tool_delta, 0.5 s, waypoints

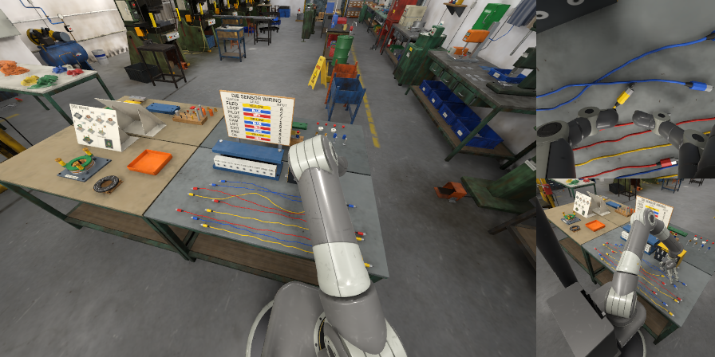R 292 820 565, 0 100 0, 82 0 -57, 18, tips 0 -22 158, 30 125 157, 0 19 160, -30 125 157. Base. Camera 889, 0 74 67, 100 0 0

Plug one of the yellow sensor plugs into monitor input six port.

R499500501500500432501t500500500i500500500m500500500r500499500 B500500500
